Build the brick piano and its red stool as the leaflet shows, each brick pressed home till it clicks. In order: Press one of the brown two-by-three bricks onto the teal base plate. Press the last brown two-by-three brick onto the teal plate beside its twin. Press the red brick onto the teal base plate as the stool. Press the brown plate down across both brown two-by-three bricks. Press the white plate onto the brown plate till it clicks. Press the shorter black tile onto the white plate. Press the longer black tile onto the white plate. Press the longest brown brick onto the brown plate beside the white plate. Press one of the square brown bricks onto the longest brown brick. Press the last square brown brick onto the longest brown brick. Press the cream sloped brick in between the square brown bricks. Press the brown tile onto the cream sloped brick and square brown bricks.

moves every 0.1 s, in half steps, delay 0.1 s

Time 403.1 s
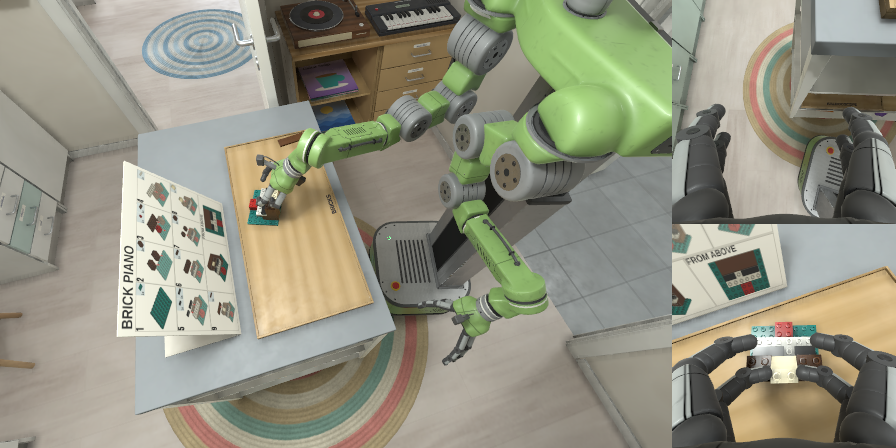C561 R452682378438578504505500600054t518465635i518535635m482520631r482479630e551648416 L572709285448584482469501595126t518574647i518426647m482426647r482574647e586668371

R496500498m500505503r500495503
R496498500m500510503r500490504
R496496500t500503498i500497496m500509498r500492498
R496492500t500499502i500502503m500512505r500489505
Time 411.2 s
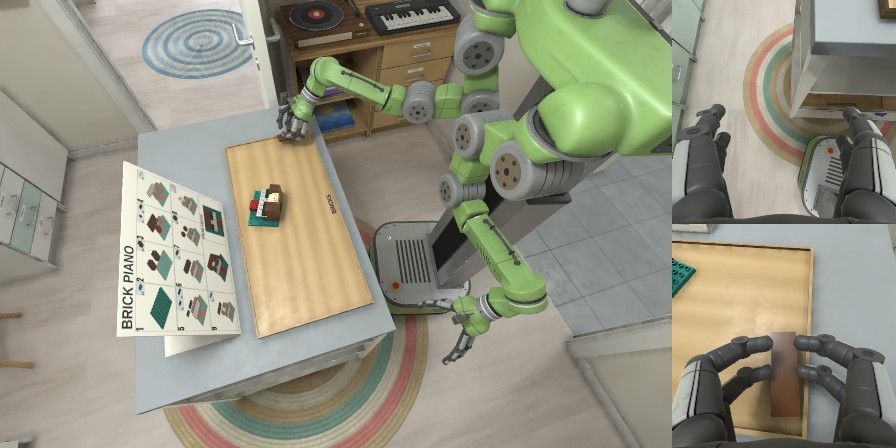C561 R459693449441577474459500591020t518482630i518518630m482520632r482480632e565659446 L572709285448584482469501595126t518574647i518426647m482426647r482574647e586668371

hold
Rm500494497
R496504500r500506497
R496494496500496500500m500493497r500507497
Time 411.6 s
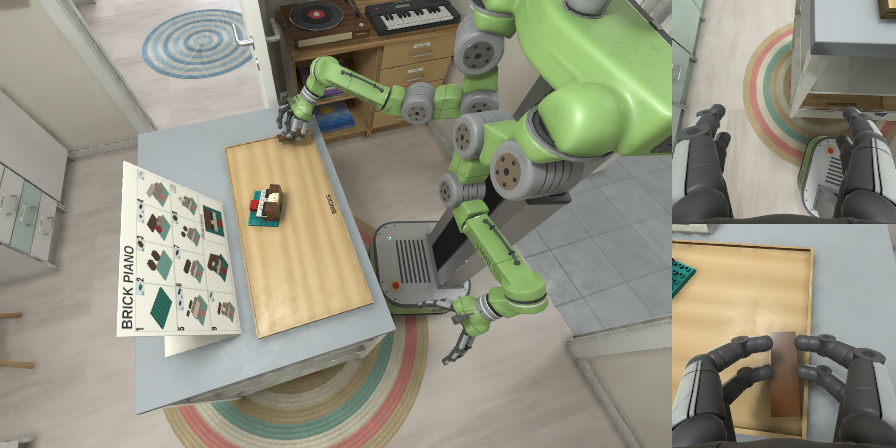C561 R459694449441577474459500591020t518482630i518518630m482520632r482479632e565660446 L572709285448584482469501595126t518574647i518426647m482426647r482574647e586668371

R495480488500490500500
R495472466500482500500
R492468439500474498500m500492496r500508496
R490472423500468498500
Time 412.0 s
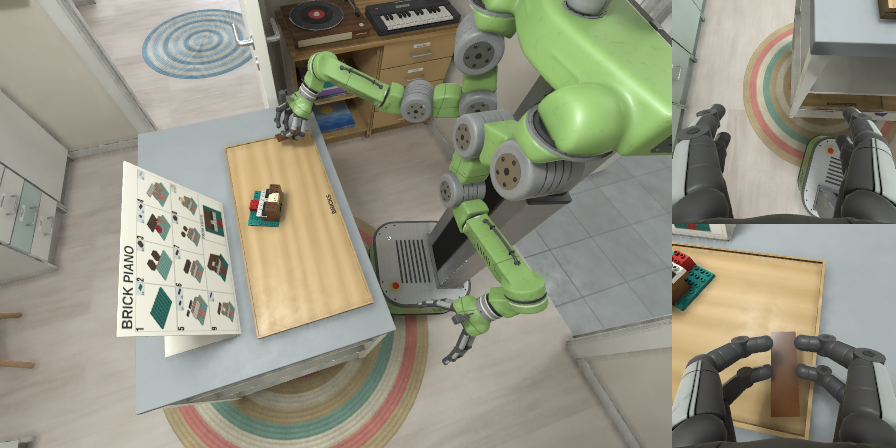C561 R458687441445577467448500585020t518482630i518518630m482520632r482479632e562657446 L572709285448584482469501595126t518574647i518426647m482426647r482574647e586668371

R489480415500464500500r500509496
R491486410500464500500m500491495
R491488410500464498500r500510495
R491488410500464498500m500490495
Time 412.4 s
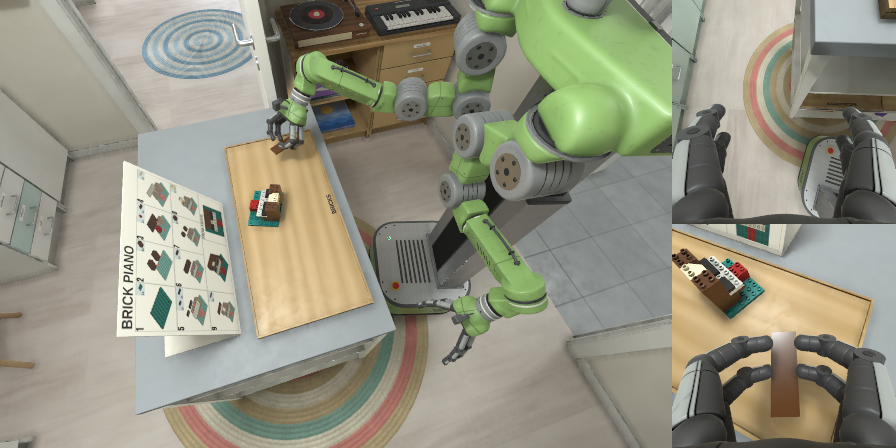C561 R457683421457577454427500568020t518482630i518518630m482520631r482479632e555654443 L572709285448584482469501595126t518574647i518426647m482426647r482574647e586668371

R491488410500464500500r500511495
R491488410500464500500
R491488410500464500500m500489494r500511494
R491488410500464500500r500512494
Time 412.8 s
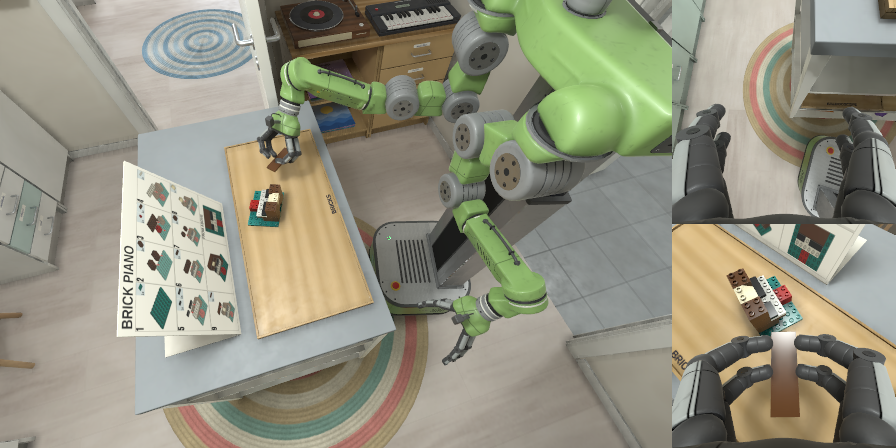C561 R457679404469578445413500549020t518482630i518518630m482520631r482479632e549650440 L572709285448584482469501595126t518574647i518426647m482426647r482574647e586668371

R491488412500466498500
R491490412500466498500m500488494r500513493
R491494414500466500500
R490500425498470500500
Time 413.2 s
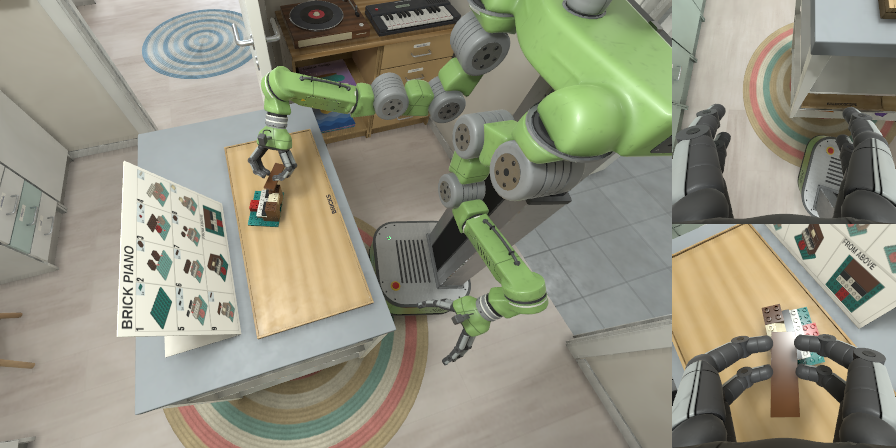C561 R456676382487578439402500521020t518482630i518518630m482520631r482480631e535643432 L572709285448584482469501595126t518574647i518426647m482426647r482574647e586668371

R492508439498474500500m500487493r500514492
R492518459500482500500
R494526481500492502500m500486493r500515492
R495524494500498502500
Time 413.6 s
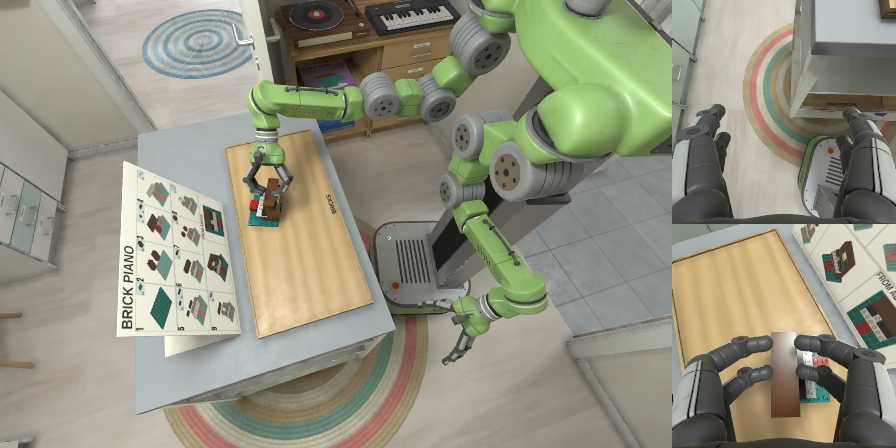C561 R456678372496578438400500507020t518482630i518518630m482521631r482480631e530640427 L572709285448584482469501595126t518574647i518426647m482426647r482574647e586668371

Rm500485492r500515492e514530503
Re512526503
Rr500516491
Rm500484491e515514505
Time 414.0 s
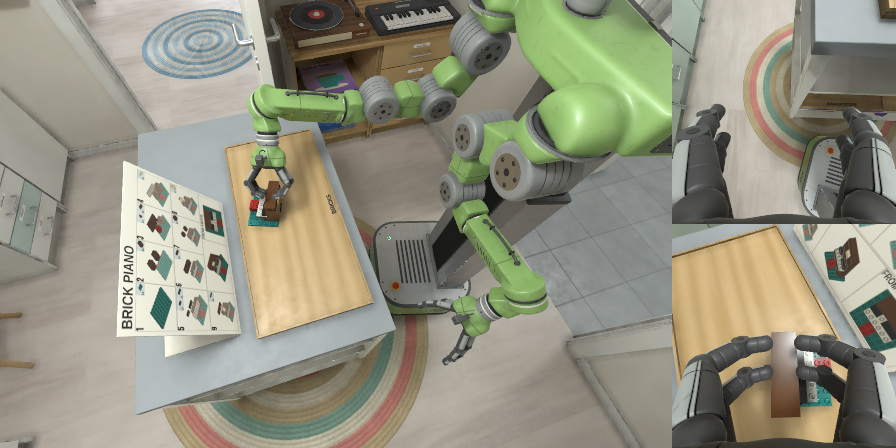C561 R456680372495578438400500507020t518482630i518518630m482521631r482480631e530642427 L572709285448584482469501595126t518574647i518426647m482426647r482574647e586668370

R494506501498500498500
R494506501m500483491r500517491
R494508501
R494510499r500518490
R494512499m500482490
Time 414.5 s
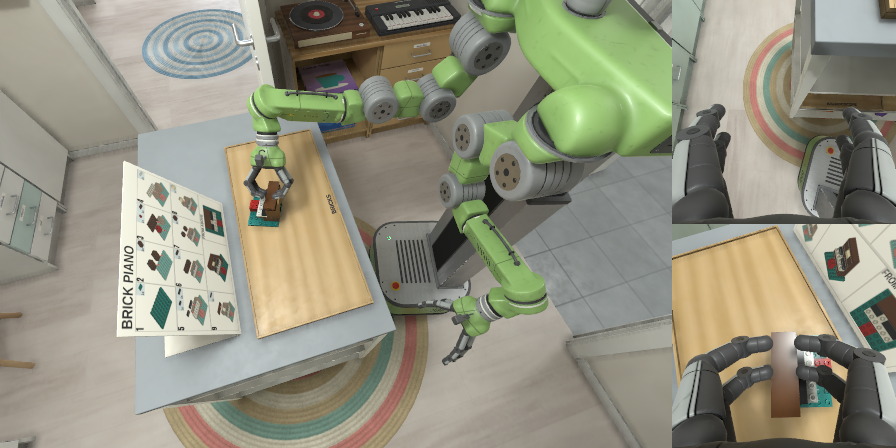C561 R456680372496577437400500507020t518482630i518518630m482521631r482480631e529642427 L572709285448584482469501595126t518574647i518426647m482426647r482574647e586668370

R494510499
R494510501
R494510501m500481489r500519489
R496514500
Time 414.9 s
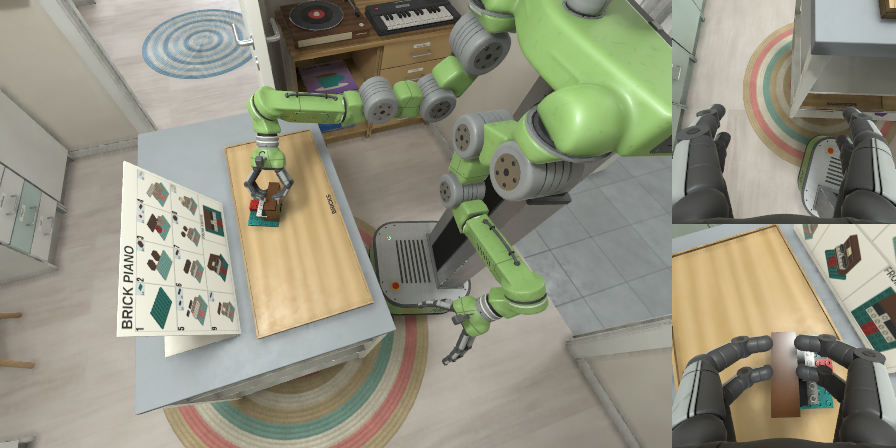C561 R456681372496577437400500507020t518482630i518518630m482521631r482480631e529643427 L572709285448584482469501595126t518574647i518426647m482426647r482574647e586668370

Rm500480489
R494516501r500520489
hold
Rm500479488
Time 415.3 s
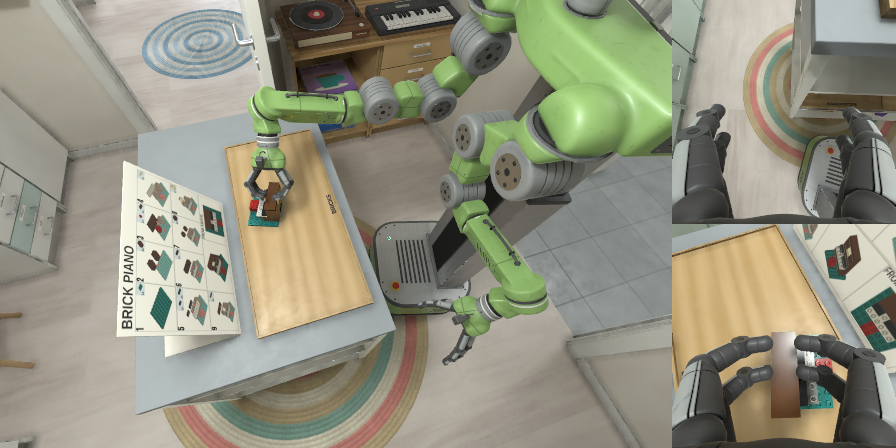C561 R456682372495577437400500507020t518482630i518518630m482521631r482480631e529643427 L572709285448584482469501595126t518574647i518426647m482426647r482574647e586668370

Rr500521488
hold
R494512501m500478487
R494508501r500522488
R494504501
R494500501m500477487
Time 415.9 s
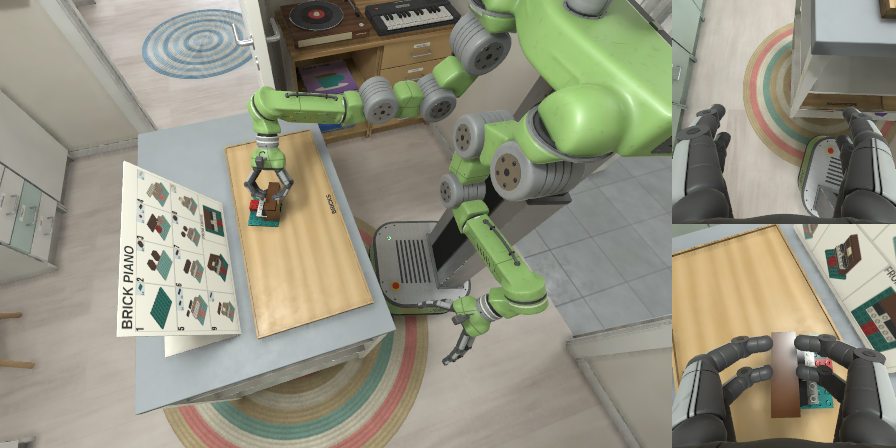C561 R456682372496578437400500507020t518482630i518518630m482521631r482480631e529643427 L572709285448584482469501595126t518574647i518426647m482426647r482574647e586668371

R496498500r500523487
hold
Rm500476486
R494504499r500524486
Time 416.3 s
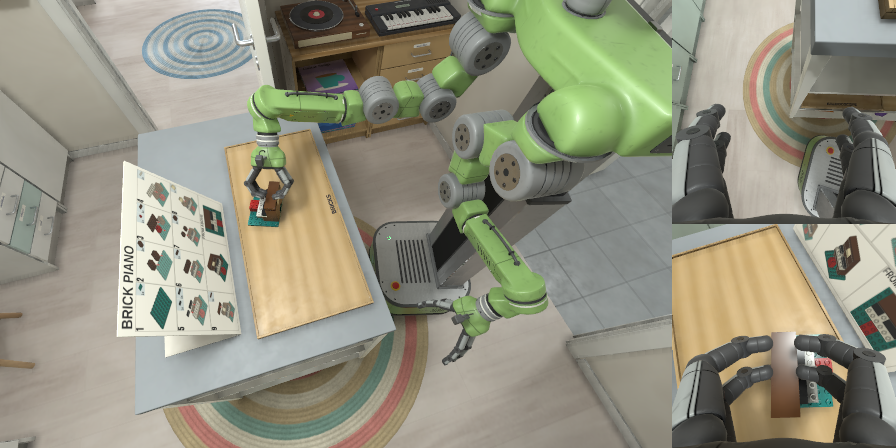C561 R456681372496578437400500507020t518482630i518518630m482521631r482480631e530643427 L572709285448584482469501595126t518574647i518426647m482426647r482574647e586668370

hold
R494504499500498500500m500475485
R494504497
Rr500525485e518518502
R496508498m500474484
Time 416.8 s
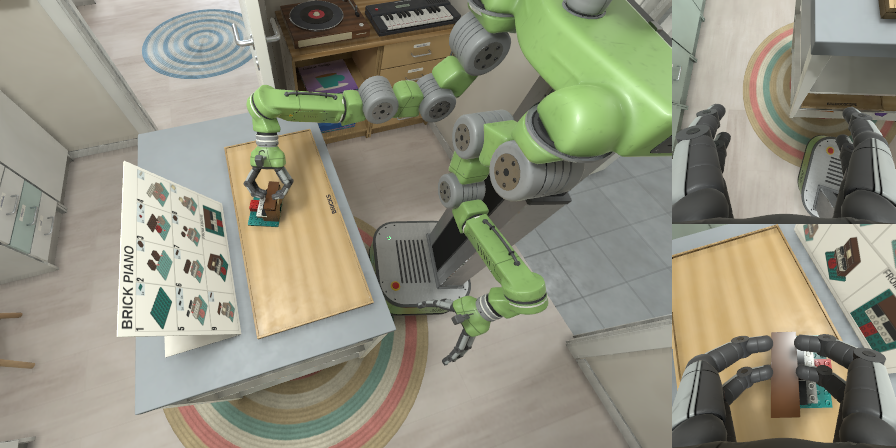C561 R456681372496578437400500506020t518482630i518518630m482520631r482480631e529643427 L572709285448584482469501595126t518574647i518426647m482426647r482574647e586668370

hold
R494510499r500526484
R494510499
R494512501m500473483
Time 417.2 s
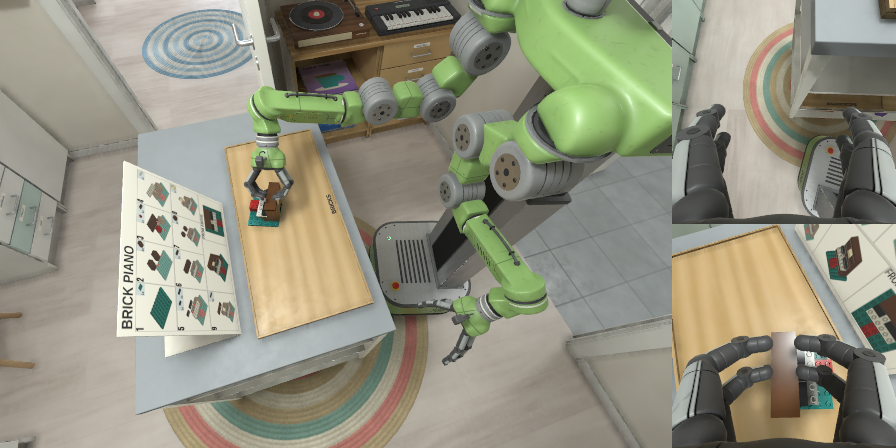C561 R456681372496577437400500506020t518482630i518518630m482520631r482479631e529644427 L572709285448584482469501595126t518574647i518426647m482426647r482574647e586668370

R494512501
R494514501r500527483
R494516501
Rm500472482
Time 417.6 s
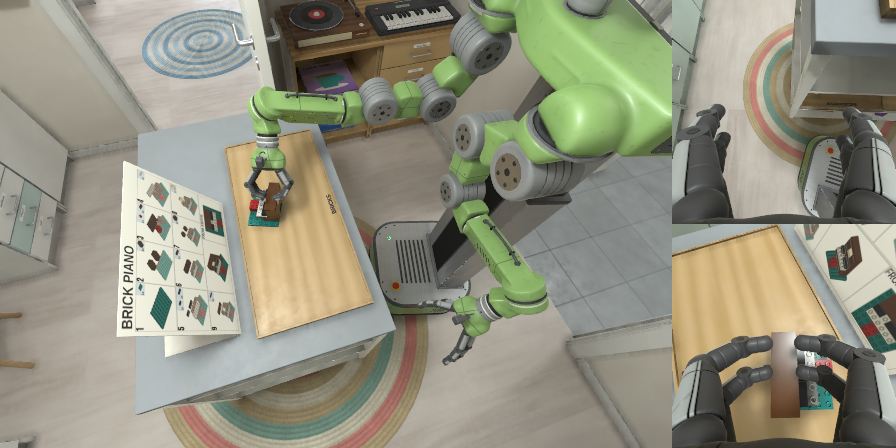C561 R456682372496577437400500506020t518482630i518518630m482520631r482479631e529644427 L572709285448584482469501595126t518574647i518426647m482426647r482574647e586668370

Rr500528482
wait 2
R494512501
R494508501
R494504501
R496500500
R496498500
